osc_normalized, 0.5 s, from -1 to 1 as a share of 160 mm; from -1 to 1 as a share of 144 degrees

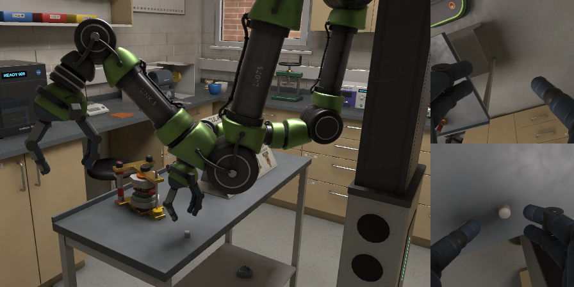R 390 93 75, 0 -2 -100, -27 -96 2, 44, tips 0 -31 145, 12 30 147, -12 30 147. L 387 459 333, 0 0 -100, 40 91 0, 60, tips 0 39 145, 12 -38 146, -12 -38 147. Base. Camera -229 887 590, 52 -80 -29, -83 -55 2

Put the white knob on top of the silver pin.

[-0.030, 0.007, -0.054, -0.001, 0.000, 0.004, 0.37, 0.000, 0.026, 0.003, 0.000, -0.027, 0.000, 0.000, -0.023, 0.005, 0.002, 0.000, -0.001, 0.000, 0.000, 0.000, 0.04, 0.000, 0.000, 0.000, 0.000, 0.000, 0.000, 0.000, 0.000, 0.000, 0.000, 0.000, 0.000]
